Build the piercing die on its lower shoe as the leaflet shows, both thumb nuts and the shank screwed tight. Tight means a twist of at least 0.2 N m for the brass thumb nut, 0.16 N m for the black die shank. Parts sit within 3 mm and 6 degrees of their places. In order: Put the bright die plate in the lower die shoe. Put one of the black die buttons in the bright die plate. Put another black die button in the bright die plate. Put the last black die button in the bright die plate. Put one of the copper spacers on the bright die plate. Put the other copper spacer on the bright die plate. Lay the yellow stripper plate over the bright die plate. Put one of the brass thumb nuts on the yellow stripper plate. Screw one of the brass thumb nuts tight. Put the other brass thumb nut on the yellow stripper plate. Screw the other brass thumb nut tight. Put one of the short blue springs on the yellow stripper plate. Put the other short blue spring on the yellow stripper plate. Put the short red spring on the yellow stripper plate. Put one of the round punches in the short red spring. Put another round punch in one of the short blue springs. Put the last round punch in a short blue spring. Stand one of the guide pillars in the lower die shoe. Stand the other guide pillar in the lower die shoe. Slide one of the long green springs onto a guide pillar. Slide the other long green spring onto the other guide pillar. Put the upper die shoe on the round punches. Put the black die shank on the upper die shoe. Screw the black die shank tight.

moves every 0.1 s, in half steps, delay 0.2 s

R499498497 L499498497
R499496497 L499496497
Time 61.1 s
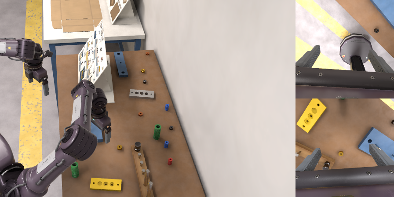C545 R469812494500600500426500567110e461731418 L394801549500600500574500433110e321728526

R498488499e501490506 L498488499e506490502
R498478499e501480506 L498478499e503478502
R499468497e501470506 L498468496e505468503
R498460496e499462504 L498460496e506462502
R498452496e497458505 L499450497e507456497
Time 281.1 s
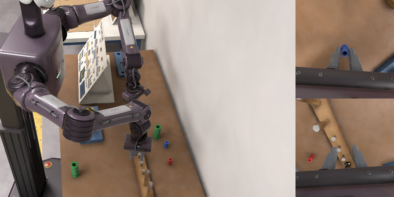C545 R512821471500600500400500508034e460720428 L501832552509599492429500430019e481724619

L380484460500542500500e514494459
L380486462500542502500e516498452
L383488468500538502500e515502444
L391492473500534500500e515506438
L420502481500526500500e511508447
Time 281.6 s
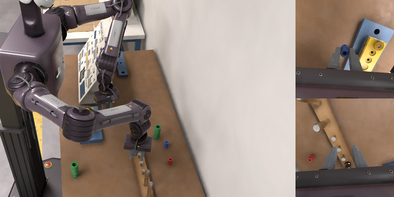C545 R512821471500600500400500508034e460720428 L472828541505599490409500459019e484723610

L451510490500516502500
L478508496
L492502501498502500500
hold
hold
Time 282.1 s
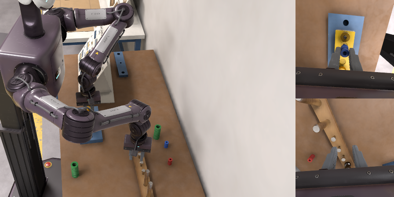C545 R511821471500600500400500508034e460720428 L453829536502599489402500479019e487725598

L498498502
hold
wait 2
L500500502
hold
L498500502
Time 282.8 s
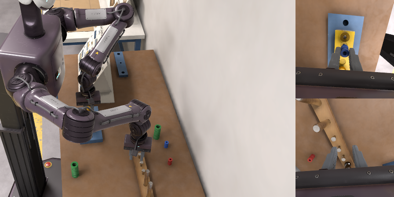C545 R512821471500600500400500508034e460720428 L453829536502599488402500479019e487725599

hold
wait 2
L498502502
L498506502
L498510502
L498510502
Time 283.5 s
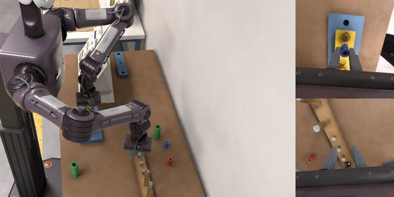C545 R512821471500600500400500508034e460720428 L454830536502599489402500479019e487725599

L498510500
L498510500
L498510502
L498508502
L498506502
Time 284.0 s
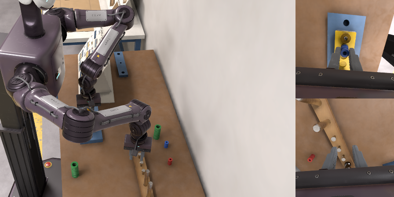C545 R512821471500600500400500508034e460720428 L454833536502599489402500479019e487728598

L496504502
L496504500
L498504500
hold
L498502502
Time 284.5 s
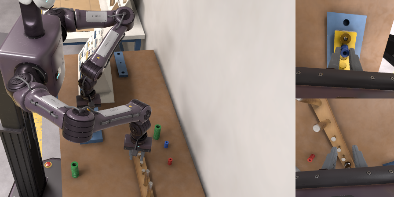C545 R512821471500600500400500508034e460720428 L454835536502599489402500479019e487729598

L498504502
L498504502
hold
hold
L498500502500500500510
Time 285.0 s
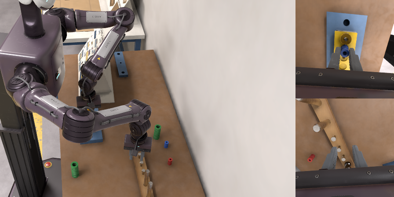C545 R512821471500600500400500508034e460720428 L454836536502599488402500479019e488730598

hold
hold
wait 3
L496496500
L496476500
L504456502
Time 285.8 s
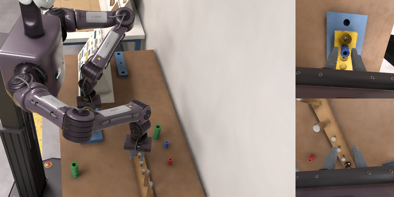C545 R512821471500600500400500508034e460720428 L454836536502599489402500479029e488730598

L539452505500502500500e491454533
L579458509502506500500e486452549
L606470521504508500500e483462558
L614482536504510500500e479470560
L609486553504510500500
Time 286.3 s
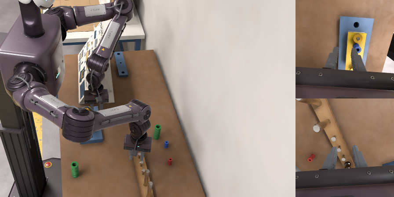C545 R511821471500600500400500508034e460720428 L466825538502599490402500482029e486721604

L602488565504510500500
L593490578504510500500
L586492585504510500500e476486544
L582494591504510500500e477492540
L581496595506512499500e480512542
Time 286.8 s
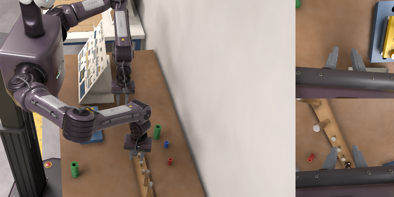C545 R512821471500600500400500508034e460720428 L497822558500600493400500493029e477715623

L577496596506512499500e483520536
L577496596504510500500e487522529
L578496591504510498500
L576498584506510497500e504516500
L562498563506508499500e511520491
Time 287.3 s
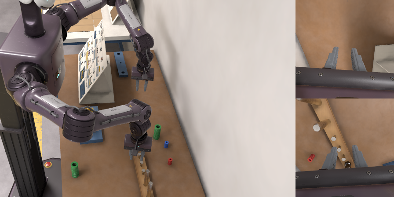C545 R512821471500600500400500508034e460720428 L517821582499600497400499502029e472718632

L544498540504506500500e513510485
L524498518
L506498503
L498496500
hold
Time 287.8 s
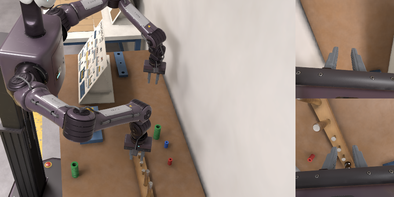C545 R512821471500600500400500508034e460720428 L530821595500600500400500508029e473720632

hold
hold
L498500498
L498500496
hold
hold
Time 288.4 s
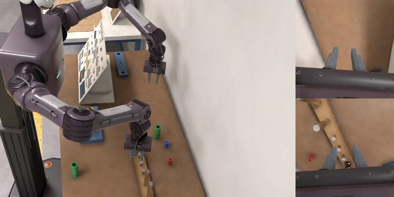C545 R512821471500600500400500508034e460720428 L530821594500600500400500508029e473720632

hold
B499500503
B496499516
B492498534
B488498549
B486497558
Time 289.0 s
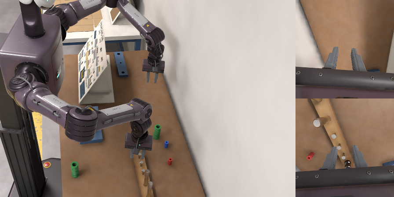C545 R513822475500600500400500504034e461720429 L527822598500600500400500504029e471720633

B485497560
B487497556
B490498545
B493499529
hold
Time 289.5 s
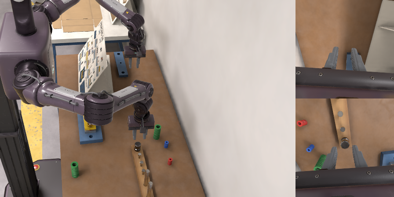C545 R514821502500600500401500483034e474720445 L502821625500600500401500483029e441720646

hold
hold
hold
hold
R500500502500500500503
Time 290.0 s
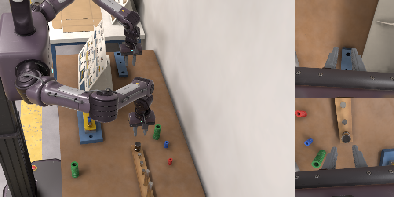C545 R515822505500600500402500480034e477720449 L499822628500600500402500480029e434720648

R519512508
R544526513
R573544522
R592554530500498498500
R592554530
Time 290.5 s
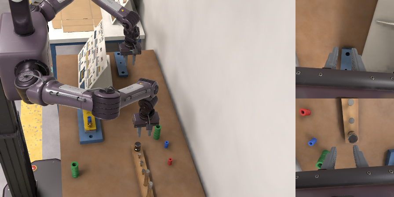C545 R522826507499600500402499480037e479722454 L498821628500600500402500480029e433720649

R584550527e519548614
R571542522e511554612
R558530517500498498500e496568603
R537520511e488564581
Re493534546
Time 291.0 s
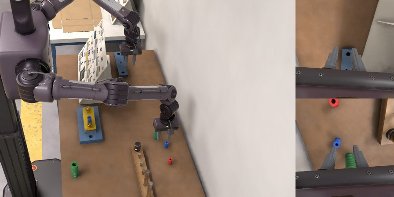C545 R546840515499600500402499479037e485735480 L499822629500600500402500480029e434720649

hold
R495498495
hold
hold
hold
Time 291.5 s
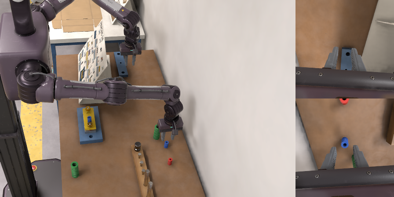C545 R549842517500600500402500478037e484742490 L498821628500600500402500480029e433720649

hold
R491496496
R489496496
hold
hold
hold
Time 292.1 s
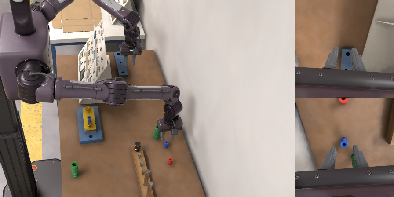C545 R549841517500600500402500478037e484741489 L498821629500600500402500480029e433720649

R494508497
R495520495
R497532495
R496538497
R494530499
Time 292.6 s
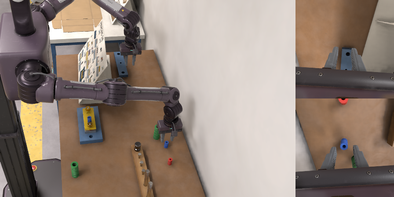C545 R549846516500600500402500478037e483745491 L498821628500600500402500480029e433720649

R493518497500500498500
hold
hold
R493498497
hold
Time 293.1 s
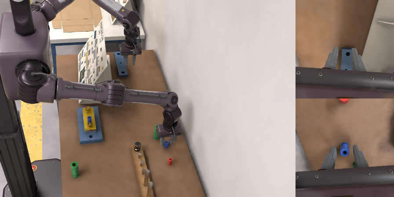C545 R549851516500600500402500478037e482750494 L499821629500600500402500480029e433720649

hold
hold
hold
R491496494
hold
R491496494
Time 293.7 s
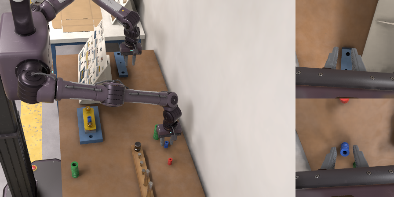C545 R549851517500600500402500478037e482750494 L499821629500600500402500480029e433720649

hold
hold
hold
R493498497500500500463
hold
hold
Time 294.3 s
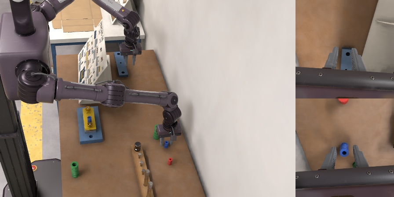C545 R549851516500600500402500478037e482750494 L499821629500600500402500480029e433720649

hold
hold
hold
hold
hold
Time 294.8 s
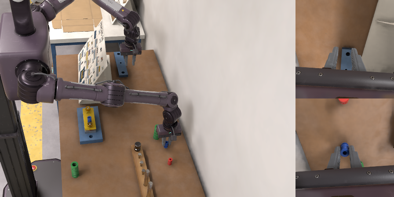C545 R549851516500600500402500478019e482750494 L499821629500600500402500480029e433720649

R493490497
R493480497
R477472493
R452464495
R435458500
R417460508
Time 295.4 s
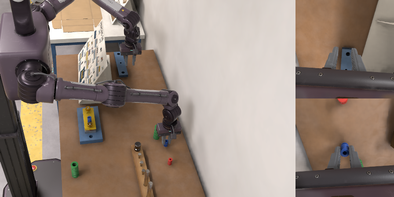C545 R548848516500600500402500478018e484746489 L499822629500600500402500480029e433720649

R401464515
R393466524
R386470531500500502500
R383472536
R384472541
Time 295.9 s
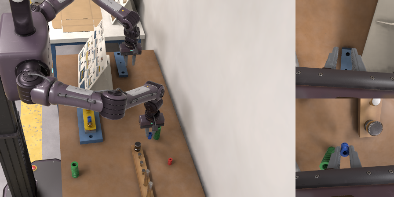C545 R522837520501600500402501479018e483735463 L498821628500600500402500480029e433720649

R385474545e502492509
R385476549
R386478551e509496536
R388480551e510488551 Le507504495
R388482551e510474565
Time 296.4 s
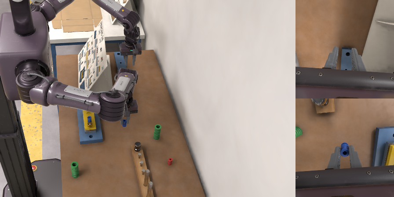C545 R490830532501600500402501479018e484733465 L498821628500600500402500480029e434720649

R386486549500502502500e508476573
R389490546e502478582
R394496542e498490583
R417508529e495510566
R452520515
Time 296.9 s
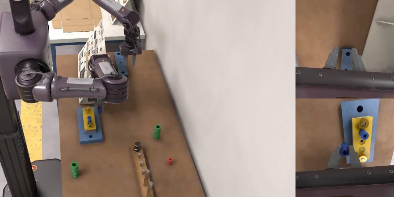C545 R462826545500600500402500479018e485727482 L499821629500600500402500480029e434720649

R481520504
R494508499
hold
hold
hold
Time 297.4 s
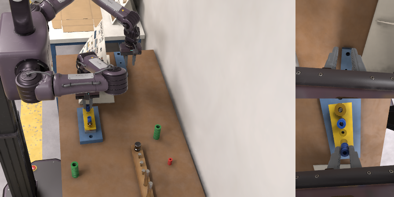C545 R450829550500600500402500479018e484730492 L499821629500600500402500480029e434720648

hold
R498500498
R502500498
R504500499
R502500498
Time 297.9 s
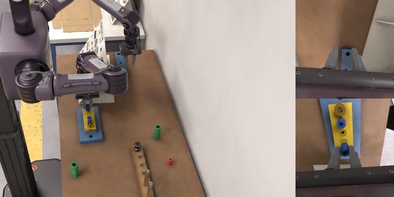C545 R450829550500600500402500479018e484730492 L498821629500600500402500480029e434720649

hold
hold
R498498498
R498502498
R497506495
R497508495
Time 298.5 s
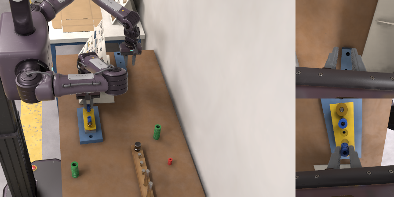C545 R451830550500600500402500479018e484731492 L498821629500600500402500480029e434720649

R497508495
R498510498
R498510498
R498510498
R498510498
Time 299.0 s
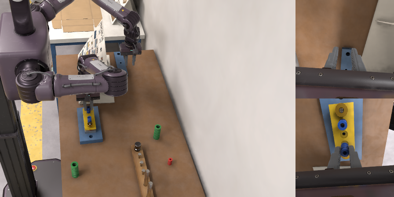C545 R451833549500600499402500479018e484732492 L498821629500600500402500480029e434720649

R498506498
R498504498
R496504497
R496504497
R498502498
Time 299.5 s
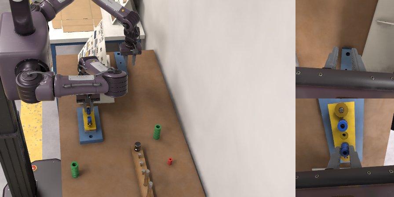C545 R451835549500600500402500479018e484734493 L498821629500600500402500480029e434720649

R498502500
R498504498
R498504498
hold
hold
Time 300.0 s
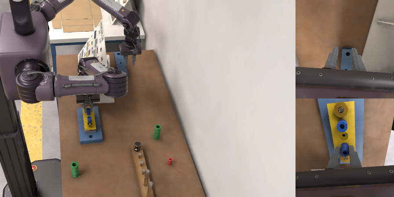C545 R451836549500600500402500479018e484735493 L498821629500600500402500480029e434720649

hold
R498500498500500498518
hold
hold
hold
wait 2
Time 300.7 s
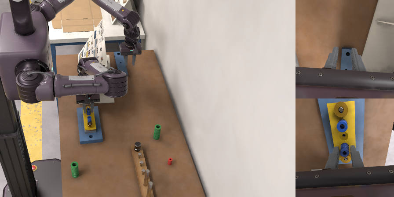C545 R451836549501600500402501479032e484735493 L498821629500600500402500480029e434720649

R498484498
R498460498
R520454483
R561464461e505464434
R593480443e501468413 L499498496
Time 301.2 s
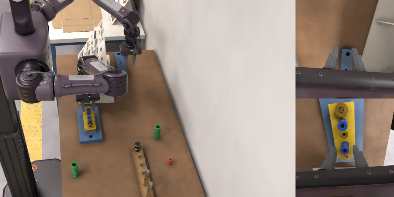C545 R451832550501600500402501479036e484733492 L499821629500600500402500480029e434720649

R606496435e498478408
R611504434e493486419
R609508434e489492429
R606510435e488494445
R606510435500498500500
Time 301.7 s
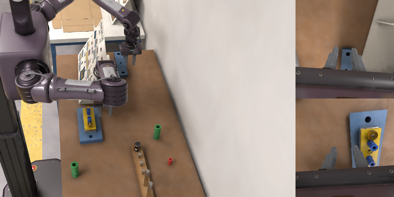C545 R476828535500600500402500479036e484725471 L499821628500600500402500480029e434720648

R608512436
R609516434
R609516434
R607516433
R606516435e507512518
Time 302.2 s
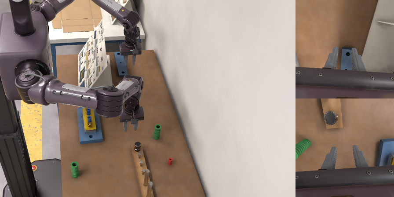C545 R507832518500600500402500478036e481725459 L499821628500600500402500480029e433721649

R608516438e511528529
R601518440
R593520443
R583520449
R565518462
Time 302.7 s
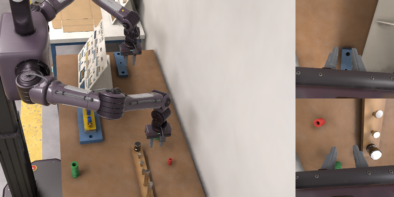C545 R540838499499600500402499478036e484733466 L499821628500600500402500480029e433720649

R541514475e504554564
R516506489
R498500498
hold
hold
